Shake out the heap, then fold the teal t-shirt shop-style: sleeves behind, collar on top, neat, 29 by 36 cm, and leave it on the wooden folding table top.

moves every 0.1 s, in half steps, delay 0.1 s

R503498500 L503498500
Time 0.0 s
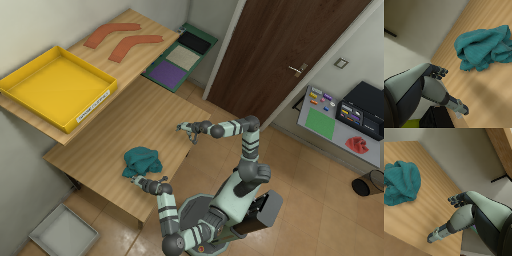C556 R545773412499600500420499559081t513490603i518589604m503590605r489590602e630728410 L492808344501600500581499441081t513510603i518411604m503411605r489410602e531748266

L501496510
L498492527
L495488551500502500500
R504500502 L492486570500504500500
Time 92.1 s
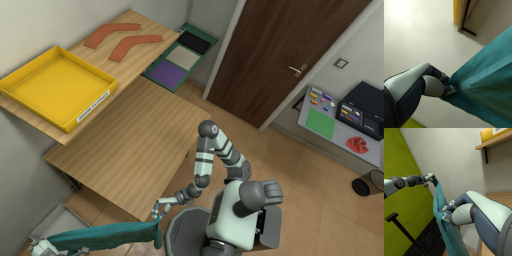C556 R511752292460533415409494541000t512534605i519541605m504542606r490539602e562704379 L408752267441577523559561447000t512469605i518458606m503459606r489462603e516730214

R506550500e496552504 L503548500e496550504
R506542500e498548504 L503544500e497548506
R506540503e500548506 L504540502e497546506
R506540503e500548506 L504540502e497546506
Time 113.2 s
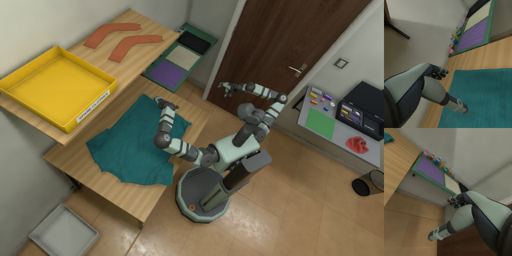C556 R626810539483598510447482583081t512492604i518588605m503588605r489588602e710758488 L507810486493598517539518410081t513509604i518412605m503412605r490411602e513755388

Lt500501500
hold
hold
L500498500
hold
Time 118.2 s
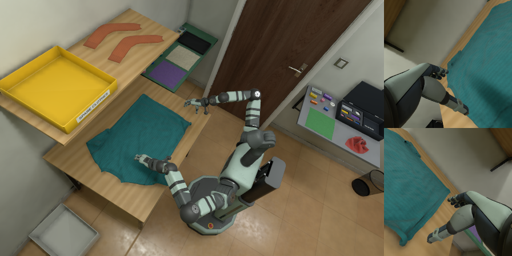C556 R563810487481598500411482541081t513489603i517588605m503589605r489590602e661758490 L492810378485598510582518445081t513511603i518412605m503411605r490410602e550755299

R503500500
hold
hold
hold
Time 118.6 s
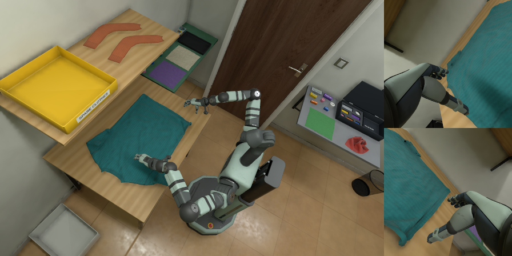C556 R563810488481598499411483541081t513489603i517588605m503589605r489590602e661758490 L491810379486598510582518445081t513511603i518412605m503411605r490410602e549755300

hold
hold
hold
hold
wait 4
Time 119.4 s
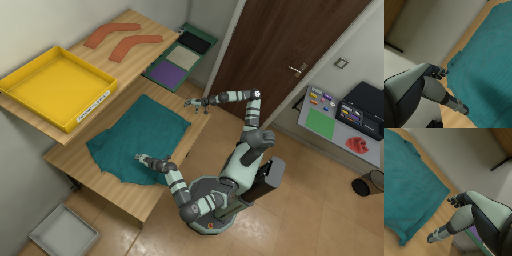C556 R563810488481598500411483541081t513489603i517588605m503589605r489590602e661758490 L491810379486598510582518445081t513511603i518412605m503411605r490410602e549755300

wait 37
R504506496t500501501i500501500m500499500r500499500 L516506496499498499500t500499500i500499500m500501500r500501500
R507516490500502497500t500504501i500498500m500498500r500498500 L530516494497494494500t500497501i500501500r500502500
R510528485499504493500t500506502m500499500r500497500 L547528492495492491500t500496501r500503500
R509536481500504492500t500513503i500495502m500498501r500495500 L558536489495490488500t500491502i499505501m500502500r500504500
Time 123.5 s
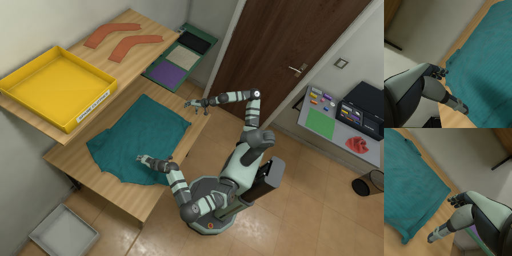C556 R563813487482598500411484542081t512491604i517586605m503588605r489588602e661758490 L495812378488599508584515447081t513509604i518413605m503411605r490412602e550755299

R509540481500504492500t500502500i500497500m500497500r500497500 L564540487495490488500t500498501i500502501m500503500r500502500
R512540481500502492500t500502499i500496500m500495500r500495500 L566542485495488488500t499496501i500504501m500501500r500503500
R512540481499502490500t500499499i500497500r500496500 L567542487493488487500t500490501i500507501m500503500
R512540481500504492500t500503500i500497500m500495500r500495500 L566540488493488487500t500498500i500502500r499503500
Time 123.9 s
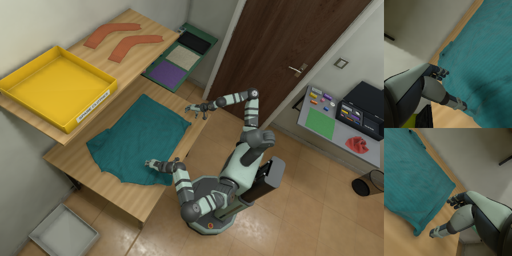C556 R565821483489599500411490544073t513497605i517581605m503584605r489583602e657757490 L509821375496600504589505454076t513504605i518417606m503413605r490415602e550754300

R511540479500504492500t500503500i500496500m500495500r500496500 L563540488493490487500t500500499i500501499m500505500r499503500
R511538479500504492500t500505500i500496500m500495500r500495500 L564542487493490487500t500502499i500500499m500505500r500504500
R511538479500504492500i500496500m500495500r500496500 L566540488493490487500i500502499m500505500
R511538482500504492500t500503500i500498500m500499500r500496500 L563538488493490490500t500495500i500502500m500502500r500503500e490494531
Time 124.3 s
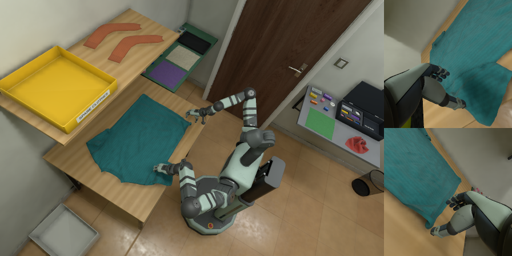C556 R567830479495600500412496547064t513502605i517577605m503579605r489577602e651756489 L523830373505600499592495461068t513501605i518420605m504419605r489419602e550751303

R510532485499502493500t500515500i500491500m500495500 L553532492495490491500t500484500i500508501m500504500r500502500
R506522489499502496500t500502500i500498500m500497500 L537524493496492493500t500500499i500501500m500502500
R505510493t500507500i500496500m500497500 L521512497t500496500i500504500m500503500
R503502497t500495500i500502500 Lt500508499i500497499m500501500
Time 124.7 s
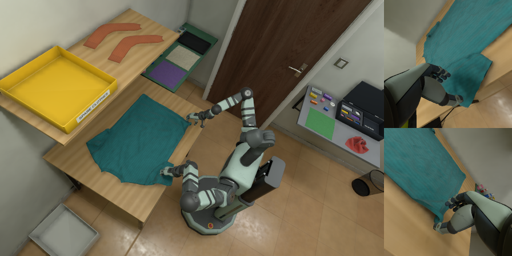C556 R569836476500600500413500549051t513509605i517572606m503574605r489575602e646756488 L533836371511599496594488467057t513493605i518425606m504422605r490421602e549750309

Lm499500500
L501498499i500497500m500499500
hold
R501488499e496494501 L501488499e499494499
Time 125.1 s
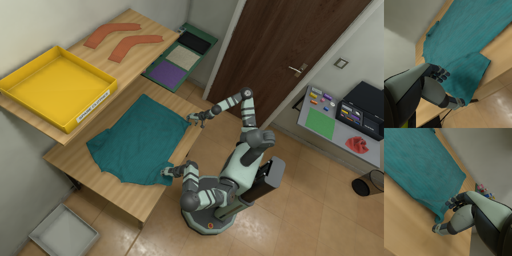C556 R569837476500600500413500549055t513506605i517573606m503574605r489574602e646756488 L533836371511599496594488467063t513498604i518422605m503422605r490422602e549749310

R501472499e496478501 L501472499e499476499
R501458499e497462500 L501456499e499462499
R501450499e497454500 L501450499e501456499
R501450499e499454499 L501450499e501456499
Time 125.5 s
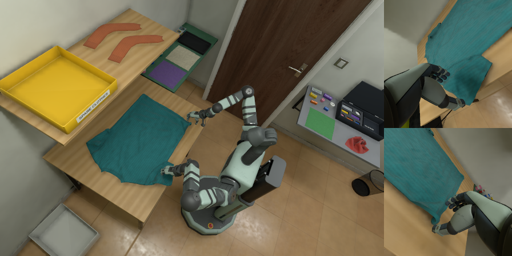C556 R569830476499600500413500549055t513506605i517573606m503574605r489574602e646752488 L533830371511599496594488467064t513499604i518422605m504422605r490422602e549745309

R501458499e496460501 L501460499e499460501
R503474500e493470501 L501474499e494470505
Re493488501
hold
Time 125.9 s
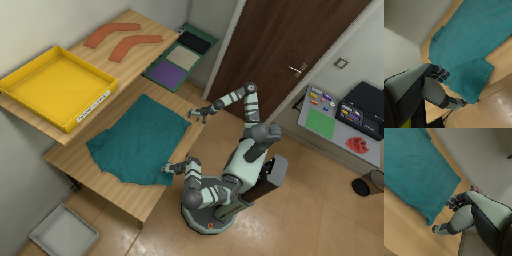C556 R569823476500600500413500549055t513505605i517573606m503574605r489574602e646743488 L533823371511599496594488467064t513499604i518422605m504422605r490422602e549736309

hold
hold
hold
R500510497 L504510499m500501500r500501500
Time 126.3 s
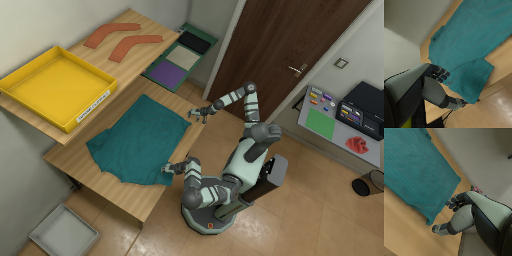C556 R569823476500600500413500549055t513505605i517573606m503574605r489574602e646743488 L533823371511599496594488467064t513499604i518422605m504422605r490422602e548736309

R496526496 L504526499501500501500t500499500i500501500
R492544494 L507544499
R489554491 L507556499501500504500t500498500m500502500r500502500
R492560491 L510562499503500506500i500501500
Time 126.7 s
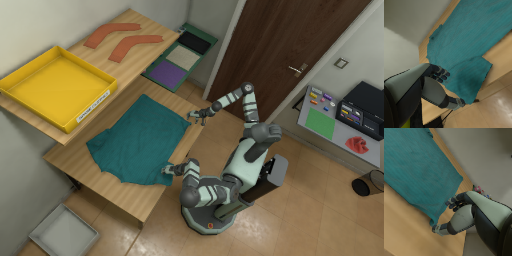C556 R568830475500600500413500549055t513505605i517573606m503574605r489574602e642745489 L534830371510599496594489467063t513498604i518423605m504423605r490422602e546738312

R495560491i500499500m500498500r500498500 L511562498503500506500i500501500m500501500
R496560493500500500500t500501500m500499500 L511562498504500507500i500501500
R496558493t500507500i500496500m500498500r500498500e469540504 L510560496504500510500
R497550494t500501500i500499500e477534505 L510550496504500510500
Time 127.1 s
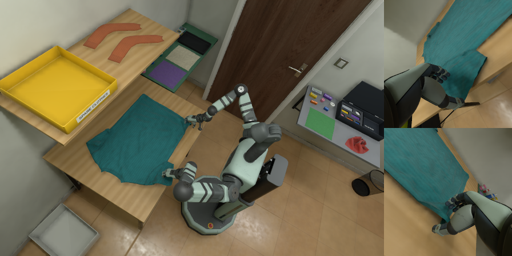C556 R566843474500600500413500549054t513506605i517572606m503573605r489573602e635751489 L535843370505600498594495467061t513497604i518424605m504424605r490424602e540745320

R499534499500500500500t500504500i500498500m500498500e483524502 L507534499504500507500
R501516499t500498500i500501500m500499500e490514501 L506518497
hold
hold
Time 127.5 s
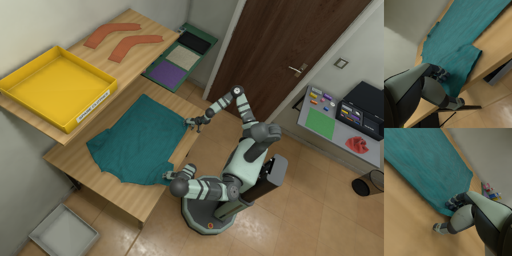C556 R565850473500600500413500549050t513509605i517571606m503571605r489572602e631756490 L536850370501600500594499467060t513497604i518424605m504424605r490424602e537751326

R501498499 L503498500
hold
hold
hold
hold
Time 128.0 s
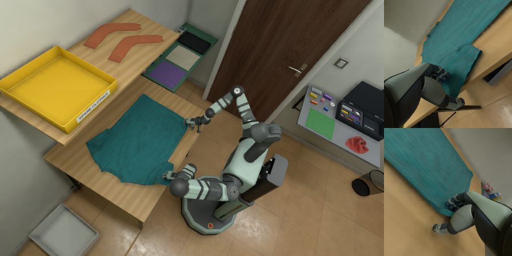C556 R565850473500600500413500549051t513507605i517571606m503571605r489572602e631756490 L536850370501600500594499467060t513497604i518424605m504424605r490424602e537751326

R501502499 L501500499
L501502499
R501504499 L501504499
R501504499 L503504500
R503504500 L503504500
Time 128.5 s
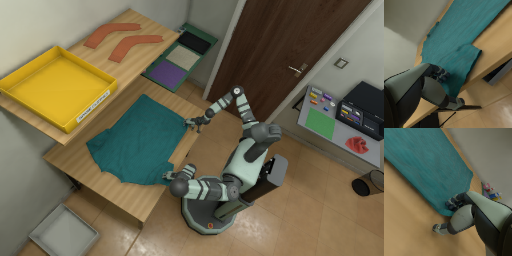C556 R565850473500600500413500549051t513507605i517571606m503571605r489572602e631757490 L536850370501600500594499467060t513497604i518424605m504424605r490424602e536752326

R503504500
R501504499 L501502499
R501504499 L501502499
R501504499 L501504499
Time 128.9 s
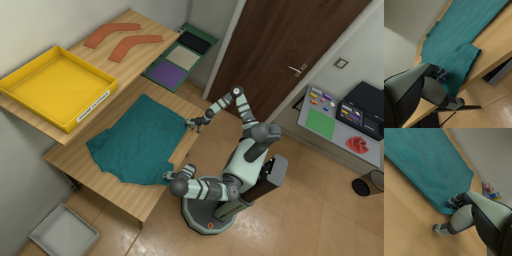C556 R565851473500600500413500549051t513507605i517571606m503571605r489572602e631757490 L536851370501600500594499467060t513497604i518424605m504424605r490424602e536753327

R501504499
Rm500501500 L503504500
R503504497
hold
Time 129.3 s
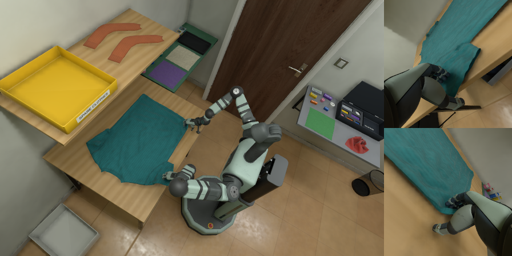C556 R565852473500600500413500549051t513507605i517571605m503571605r489572602e630758490 L536852370501600500594499467060t513497604i518424605m504424605r490424602e536753327

Rm501501500
Ri501501500
hold
L501500499
Rr500499501 L501502499
Rm500500501
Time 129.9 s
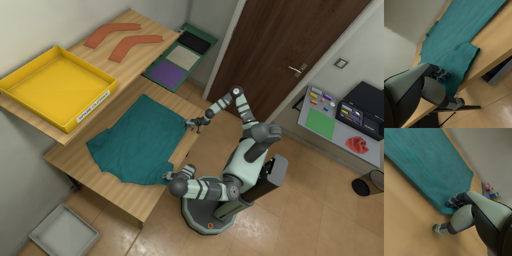C556 R565852473499600500413499549052t513507605i518572605m504572605r489572602e630758490 L536852370501600500594499467060t513497604i518424605m504424605r490424602e536754327

L500502500
L500504500
L501504499
hold
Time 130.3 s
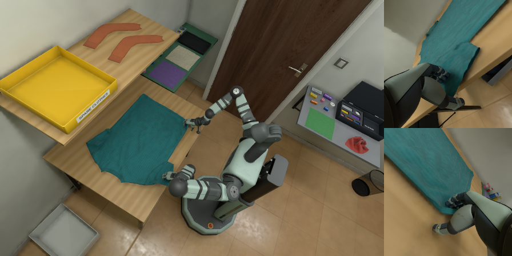C556 R565852473499600500413499549052t513507605i518572605m504572605r489572603e630758490 L536853370500600500594500467060t513497604i518424605m504425605r490424602e535754327

Rr500500499
Rt500501499i500498499m500498500r500498499 Lt500497501i500503500m500502501r500503500
Rt500501500i500498500m500499500r500496499 Lt500493500i500502500m500501500r500506500
R501502499t501511499i500493500m500495500r500494500 Lt500498500i500501500m500501500r500501500
Rt500501500i500499500m500498500r500499500 Lt500498500i500501500m500501500r500502500
R504504499t500507499i500495500m500498500r500497500 Lt500491500i500507500m500504500r500504500
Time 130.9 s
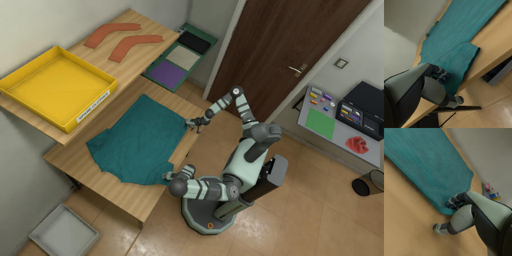C556 R565852473499600500413499549048t513510605i518570605m503570605r490569602e630758490 L536853370500600500594500467055t513493604i518426605m504425605r490428602e535754327

Rt500498500i500499500m500498500r500499500 Lt500498500i500503500m500503500r500502500
R504502499t500499500r500499500 Lt500496500m500502500r500503500
Ri500499500 L504504499t499503500i500502500m500502501r500499500
Rt500501500i500497500m500497500r500498500 Lt499500500i500504500m500503501r500502500
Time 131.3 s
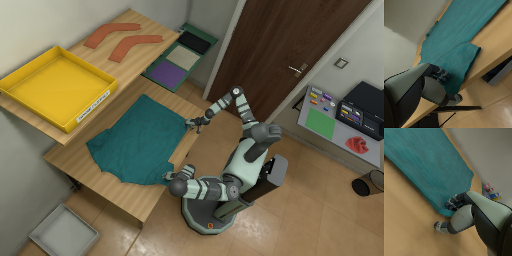C556 R565852473499600500413499549043t513512604i518568605m503568605r490567602e630758490 L536853370500600500594500467048t513489604i518428605m504428605r490430602e535754327

R504504499t500503500i500498500m500499500r500495500 Lt500499500i500501500m500500501r500503500
Rt500511499i500494500m500498500 L504502499t501490499i500505500m500503500
Rt500501500i500498500r500499500 Lt500499500i500503500r500501500
Rt500506499i500495500m500498500r500498500 Lt500496500m500502500r500502500
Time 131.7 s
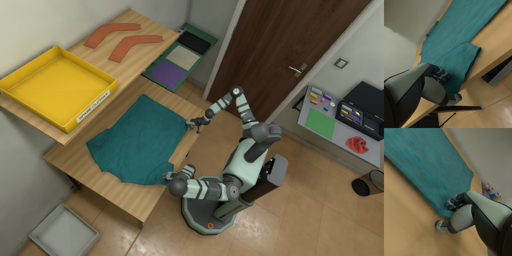C556 R565852473499600500413499549034t513518604i518565605m503566605r490563602e631758490 L536853370500600500594500467041t513484604i518431605m504430605r490433602e535754328

Rt500496500i500499500r500502500 Lt499504500m500503500r500499500
Rt500499500i500497500m500497500r500499500 L503504497t500501500i500503500r500502500
Rt500501500i500498500m500500501r500497500 Lt500501500i500504500m500505500
Rt500508499i500495499m500499500r500496500 Lt500497500i500502500m500500501r500503500
Rt500500501i500498500m500498500r500499500 L504502499t501489499i500505500m500502500
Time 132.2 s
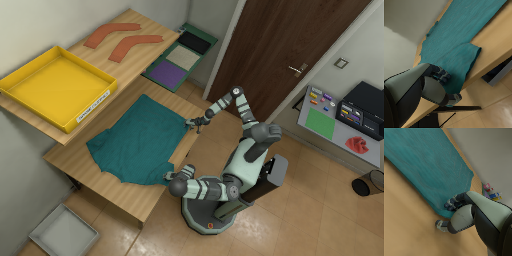C556 R565852473499600500413499549035t513517604i518564605m503564605r490563602e631758490 L536853370500600501594500467042t513487604i518432605m504432605r490434602e535754327

Rt500503500i500497500r500498500 Lt500500501i500503500m500502500r499500500
R501504499t500495501i500500501r500502500 Lt500496500i500504500r500502500
Rt500499500i500498500m500498500r500499500 Lt500491498i500508499m500505500r500505500
Rt500501500i500499500m500500501r500498500 Lt501481495i500513498m500507499
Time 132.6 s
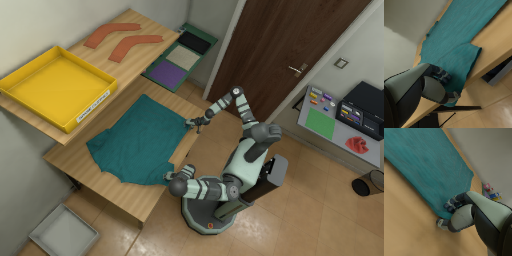C556 R565852474499600500413499549030t513520604i518562605m503563605r490561602e630758490 L536853370500600500594500467036t513483605i518434605m504434605r489436602e535754327

R504504499t501511498i500495499m500498500r500496500 Lt502474490i500517496m500510498r500504500
Rt500502500i500497500r500498500 L501504499t502479492i500515496m500509498r500504500
Ri500499500m500498500r500498500 Lt501492498i500507499m500506500r500505500
Rt500507499i500495500m500497500r500497500 Lt499504503i500500501r500505500
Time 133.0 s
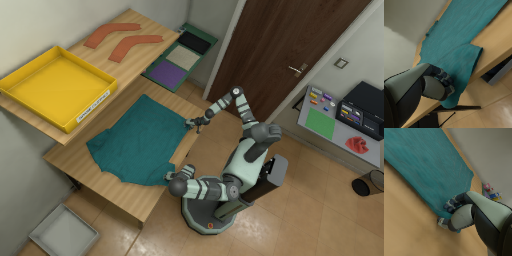C556 R565852474499600500413499549023t513524604i518559605m503561605r490559602e630758490 L536853370501600500594499467000t514458597i518450602m504443603r490441602e535754327

Rt501517495i500490498m500495499 Lt499509504i500499501m500501501r500505500
Rt502520493i499488497m500494499r500497500 L504502499t499509504i500499501r500505500
Rt502520492i499487496m500493498r500496500 Lt499507503i500498501m500500501r500503500
Rt501510496i499492498 Lt499508503i500496501m500499501r500499500
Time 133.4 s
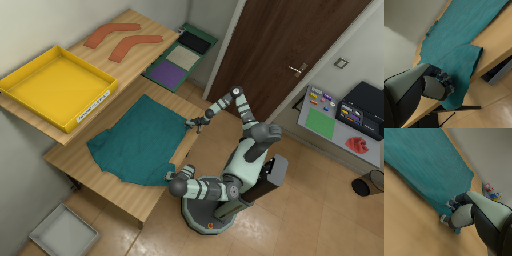C556 R565852474500600500413500549002t514538600i517551603m503556604r490556602e630758490 L536853370500600500594500467005t513465601i518450603m504446603r490448602e535754327

Rt500504499i500495499m500497500r500497500 Lt500510503i500494502m500498502r500495500
R501504499t500500501i500496500r500497500 Lt500510502i500494501r500494500
R501504499t500497502i500498500m500500501r500497500 L501504499i500494502m500497502r500496500
Rt500496502i500499500r500497500 Li500494501
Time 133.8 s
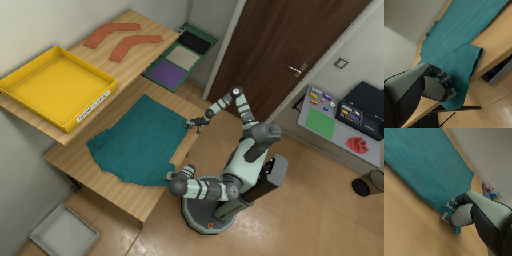C556 R565852473500600500413500549000t514539600i517550604m503553604r490552602e630758490 L536853370500600500594500467015t513474604i518448604m504445604r490445602e535754327

Rt500496502m500500501r500497500 L501504499500500500500t500499500i500496501m500498501r500503500
Rt499496502i500500501 L501502499t500493499i500499500m499500500r500506500
Rt499496502i500501501m500501501 Lt501486497i500504499m500502500
Rm500501501r500499500 Lt502481494i500508498m500504499
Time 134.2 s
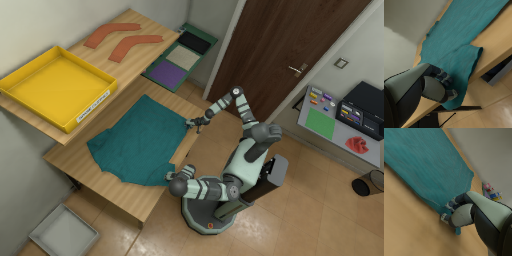C556 R565852473500600500413499549004t513534603i517550604m503552604r490549602e630758490 L536853370500600500594500467017t513475604i517446604m504445605r490446602e535754327

R504502499t500503499i500499500m500499500r500498500 Lt503476489i500513496m500507498
Rt501507497i500497499m500498500 L503502500t503479489i499513495m500508497r500501500
Rt501506498 L503502500t501488494i499509497r500502500
Lt502494498i499508498m500502500r500502500
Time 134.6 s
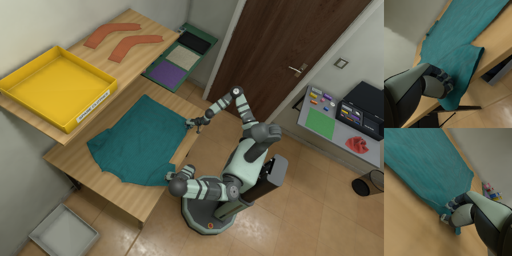C556 R565852473500600500413500549003t513534603i517549604m503551604r490548602e630758490 L536853370500600500594500467000t513456598i518452603m503451603r490449602e535754328

R503504497 L501502499t502497499i500507498r500503500
Rt500502500 Lt501500501i500505499m500500501
Rt500501500i500499500 Lt501503502i500503499m500499501r500503500
Lt501505503i500501500m500499501
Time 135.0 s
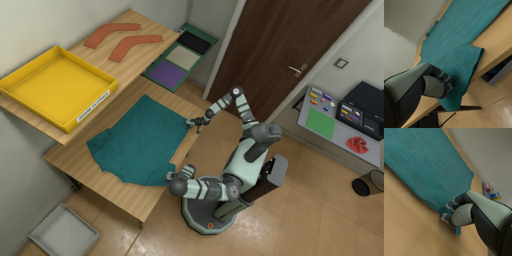C556 R565852473500600500413500549001t513536603i517549604m503551604r490547602e630758490 L536853370500600500594500467000t513457599i517452604m503453603r490452602e535754327

Rt501507498i500495499m500498500r500499500 Lt501499500i500504499m500500501
Rt502514494i500491497m500496499 Lt501497499i500505499m500501500
Rt503522488i500486494m500493497 Lt502488494i500509497m500503499
Rt504526485i499483493m501492497r500499500 Lt504480488i499515493m500506497r500501500
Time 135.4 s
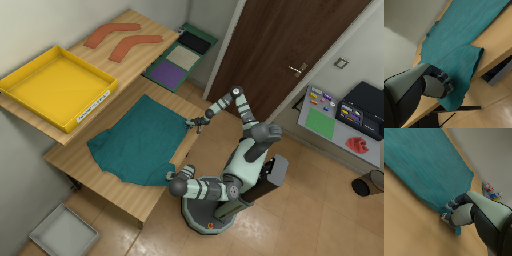C556 R565852473500600500413500549000t513536603i517548604m503550604r490547602e630758490 L536853370500600500594500467000t513459601i517453604m503453604r490454602e535754327

Rt504526484i499483492 Lt504480488
Rr500499500 Li499515493m501506498
Rm500493497r500499500 L503502497m501506498r500501500
R501498499500500500500i499483492 L501500499500500500500t502510505i503499501m501499502r500503500
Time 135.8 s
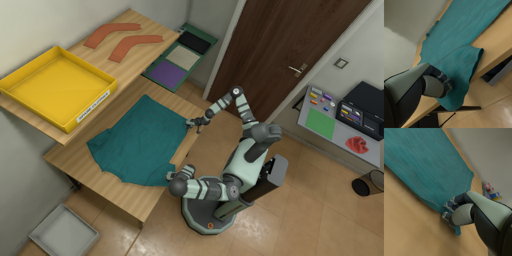C556 R565852473500600500413500549000t513539602i518548604m504548604r490546602e630758490 L536853370500600501594500467000t511456599i514453604m503454603r490455602e535754327

Rr500499500 Lt502507505i504501501m500502502r500505500
R500500500 Lr500505500
Ri502482492 Lt501502503i501503501m500503501r500505500
Lt500498501i500504500m500505500
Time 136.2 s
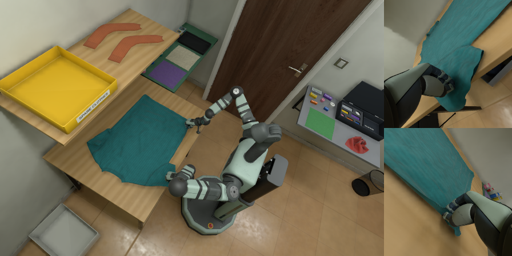C556 R565852473500600500413500549000t510539602i514548604m503548604r490545603e630758490 L536853370500600501594500467000t512462604i518453605m503455605r489459602e535754327

Rt506525485r500499500 Lt500497500i500505500m500505500
Rm500492497 Li500506499m500506500
Li500506498
Lt501490497i499506498m500503498
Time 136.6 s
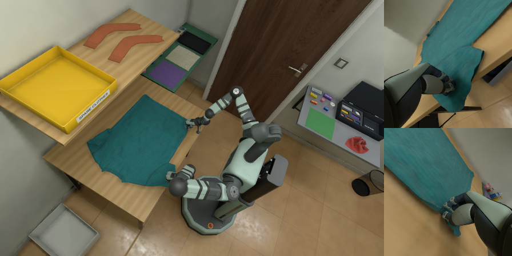C556 R565852473500600500413500549000t513539602i520547604m504548604r490544602e630758490 L536853370500600501594501467000t512463605i518456606m503458606r489462602e536754327

Lt503476490i498513495m501506496
Rm501492496 Lt505464481i497519491m501509494
Lt506464479i498522489m502510494
hold
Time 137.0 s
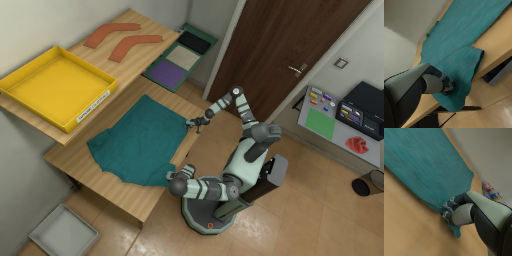C556 R565852473500600500413500549000t513539602i520547604m503547604r490544602e630758490 L536853370500600501594500467000t511459604i518457606m504460605r489462602e535754327

hold
hold
hold
Lm502509495
hold
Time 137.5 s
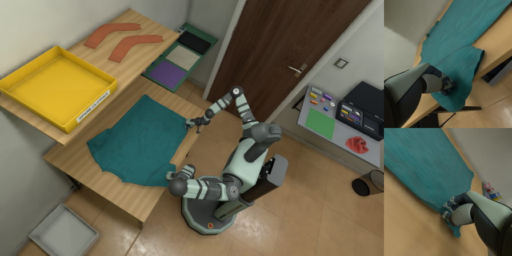C556 R565852473500600500413500549000t513539602i520547604m504547604r490544602e630758490 L536853370500600501594500467000t511454603i518458605m502461604r489462602e535754327

hold
hold
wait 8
L501502499
L499502501
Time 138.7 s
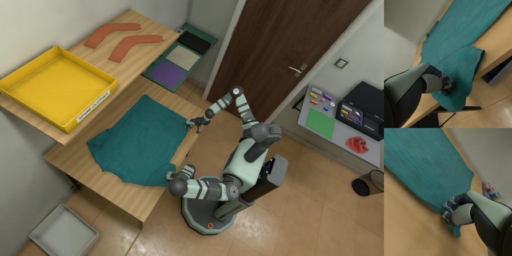C556 R565852473500600500413500549000t513539602i520547604m504547604r490544602e630758490 L536853370500600501594500467000t512454603i518458606m504461605r489462602e535754327

L491502503
L484502506
L477502508
L474500510
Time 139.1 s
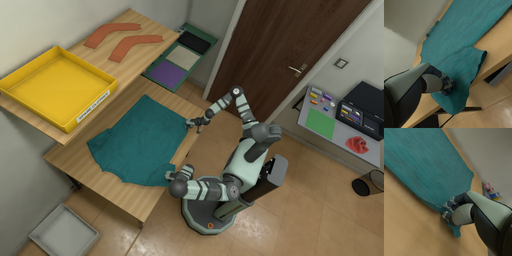C556 R565852473500600500413500549000t513539602i520547604m504547604r490544602e630758490 L534853371500600500594500467000t512455603i518458605m504461605r489462602e536754326

L473500512
L473502512
L474502510
L474500508
